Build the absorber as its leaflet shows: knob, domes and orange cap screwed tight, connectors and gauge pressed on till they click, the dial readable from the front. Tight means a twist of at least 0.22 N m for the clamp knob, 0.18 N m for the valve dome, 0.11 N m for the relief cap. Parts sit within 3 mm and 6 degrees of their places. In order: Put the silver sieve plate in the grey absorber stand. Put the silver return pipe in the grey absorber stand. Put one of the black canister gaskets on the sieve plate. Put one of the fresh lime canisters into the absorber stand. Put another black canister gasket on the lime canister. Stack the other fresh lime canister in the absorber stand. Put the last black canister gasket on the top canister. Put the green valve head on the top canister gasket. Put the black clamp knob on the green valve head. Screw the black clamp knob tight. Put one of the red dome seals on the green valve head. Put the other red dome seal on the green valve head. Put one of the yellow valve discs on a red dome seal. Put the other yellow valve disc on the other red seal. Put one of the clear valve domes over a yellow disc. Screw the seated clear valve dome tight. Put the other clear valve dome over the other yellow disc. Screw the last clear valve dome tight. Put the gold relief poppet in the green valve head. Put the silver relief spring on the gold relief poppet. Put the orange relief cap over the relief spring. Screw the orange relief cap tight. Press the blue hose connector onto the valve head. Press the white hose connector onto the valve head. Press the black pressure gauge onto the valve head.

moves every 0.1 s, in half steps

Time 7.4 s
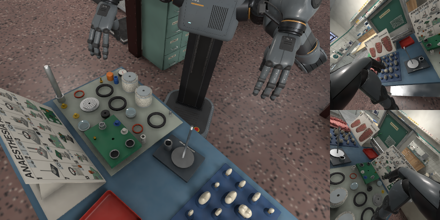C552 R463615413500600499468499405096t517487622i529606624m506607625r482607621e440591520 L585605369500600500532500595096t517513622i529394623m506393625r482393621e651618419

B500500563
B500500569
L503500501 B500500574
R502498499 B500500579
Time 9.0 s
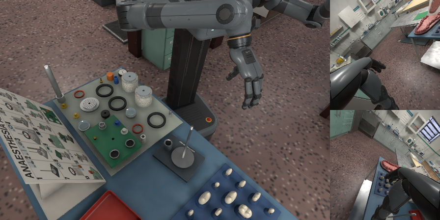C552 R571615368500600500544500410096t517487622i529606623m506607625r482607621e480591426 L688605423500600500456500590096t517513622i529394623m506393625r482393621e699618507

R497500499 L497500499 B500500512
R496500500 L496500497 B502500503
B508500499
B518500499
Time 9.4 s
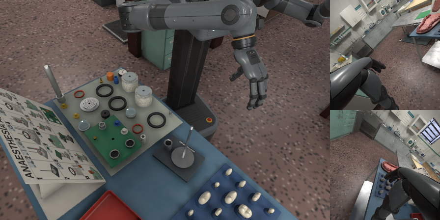C552 R573614367501600499545499411096t517487622i529606624m506607625r482607621e483591423 L689605422500600500455500589096t517513622i529394623m506393625r482393621e700618508

R502502495 B528500500
B537500500
B545500500
B552500500
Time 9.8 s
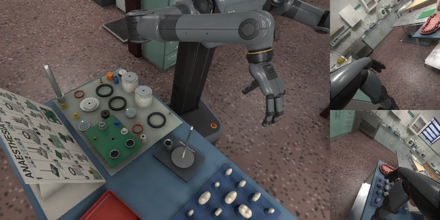C552 R580615353500600499545499411096t517487622i529606623m506607625r482607621e490591409 L696605409500600500455500589096t517513622i529394623m506393625r482393621e707618494

B559500501
B563500501
B566500501
B568500501
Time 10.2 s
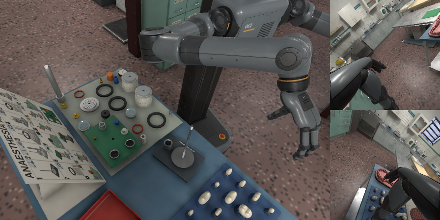C552 R594615326500600500545499411096t517487622i529606623m506607625r482607621e502591385 L710605382500600500454500589096t517513622i529394623m506393625r482393621e719618470

B568500501
B566500500
B562500500
L499498503 B558500500
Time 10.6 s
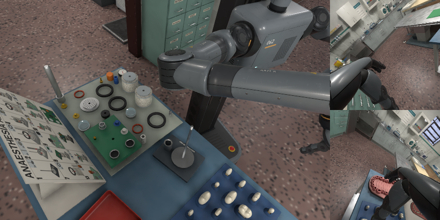C552 R607615300500600500546500411096t517487622i529606623m506607625r482607621e515591360 L723605357500600500454500589096t517513622i529394623m506393625r482393621e732618445

B552500501
B544500500
B537500500
B527500500
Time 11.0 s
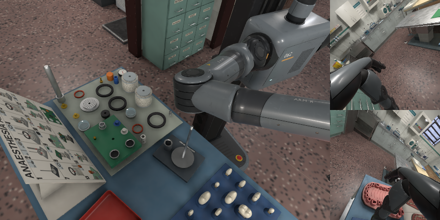C552 R616615284500600500546500411096t517487622i529606623m506607625r482607621e525591342 L732605340500600500454499589096t517513622i529394623m506393625r482393621e741618427

B517500500
B508500500
B502500496
B499500489
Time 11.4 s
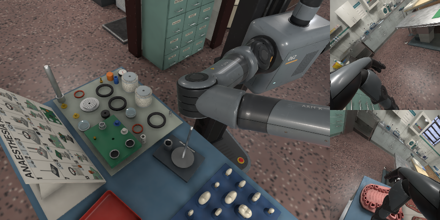C552 R616615282500600500545500411096t517487622i529606623m506607625r482607621e527591337 L733605337500600500455500589096t517513622i529394623m506393625r482393621e744618423

B499500479
B500500470
R496502497 L497500495 B500500461
B500500454
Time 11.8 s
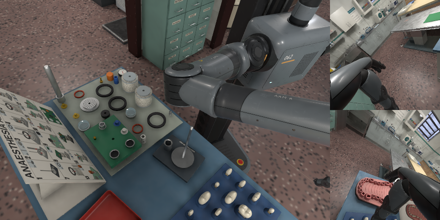C552 R601615282500600500536500407096t517487622i529606623m506607625r482607621e519591345 L723605326500600500464500593096t517513622i529394623m506393625r482393621e742618412

B500500447
B500500442
R498498501 L498500501 B500500436
R498500501 B500500430
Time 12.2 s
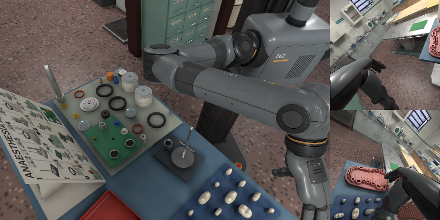C552 R574614288500600499519499402096t517487622i529606623m506607625r482607621e505591364 L701605308500600500481500598096t517513622i529394623m506393625r482393621e736618390

L497500499 B500500425
B500500422
B500500419
B500500418
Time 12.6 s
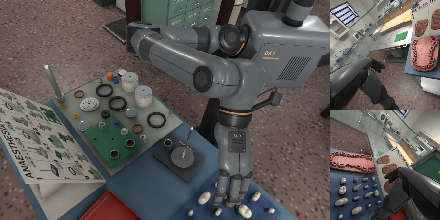C552 R545615299500600499498499400096t517487622i529606623m506607625r482607621e492591391 L673605293500600500502500600096t517513622i529394623m506393625r482393621e723618363

B500500417
B500500417
B500500419
B500500421
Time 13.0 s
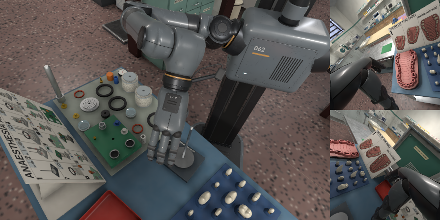C552 R510615324500600499471500404096t517487622i529606623m506607625r482607621e485591424 L632605283500600500529500596096t517513622i529394623m506393625r482393621e702618339

B500500425
B500500428
B500500433
B500500438
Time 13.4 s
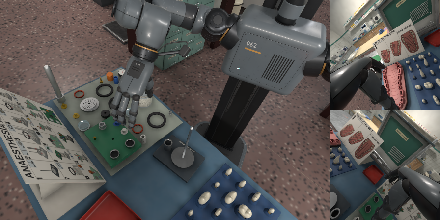C552 R489615349500600499451499413096t517487622i529606623m506607625r482607621e486591452 L600605283500600500549500587096t517513622i529394623m506393625r482393621e680618322

B500500446
B500500453
L504500500 B500500461
B500500468
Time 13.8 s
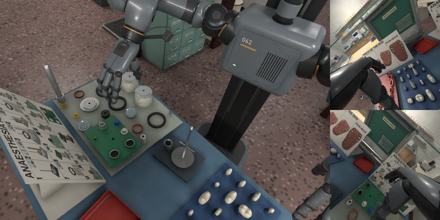C552 R479615367500600499440499420096t517487622i529606623m506607625r482607621e490591471 L580605286500600500560500580096t517513622i529394623m506393625r482393621e662618314

R501498497 B500500477
L502500499 B500500485
R503500496 L504500498
hold
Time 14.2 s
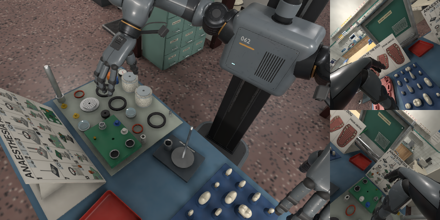C552 R476615372500600499436499423096t517487622i529606623m506607625r482607621e492591477 L574605288500600500563500577096t517513622i529394623m506393625r482393621e657618312

hold
hold
hold
L498500501
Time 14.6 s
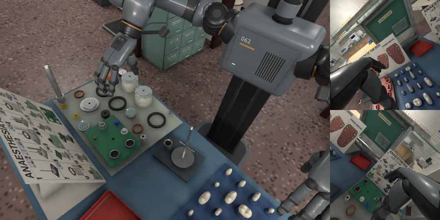C552 R477615372500600499437499423096t517487622i529606623m506607625r482607621e492591477 L575605288500600500563500577096t517513622i529394623m506393625r482393621e657618312

hold
hold
L500500504500504504500t500498501i500502501m500502500r500502500e510502502
L496500511501508511500t500496501i500504501m500505500r500505500e522504505
L494504516500514520500e536514512
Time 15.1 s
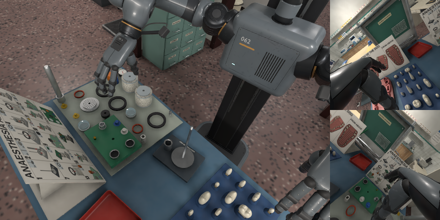C552 R477615372500600500437500423096t517487622i529606623m506607625r482607621e492591477 L574605289496600500565502576096t517511623i529396624m506395625r482395621e659618313

L492508521501518526500t500496501i499505501m500505500r500505500e535530517
L491516524501520526500t500492501i499506500m500505500r500505500e530546521
L490522525502520528500m500505500r500505500
L489528523502520528500i500504500m500505500r500505500
